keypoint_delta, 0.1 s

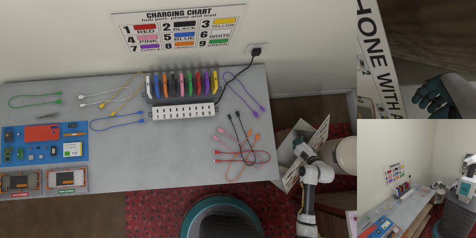R 615 1360 93, 54 71 45, -81 30 49, 47, tips 15 16 124, 21 78 125, 4 77 125, -13 78 122, -28 80 110. Base. Camera 2091, -1 99 17, 100 1 0

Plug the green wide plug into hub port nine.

R490473507500500499500500499t500500500i500500500m500500500r500500500l500500500 B500500500
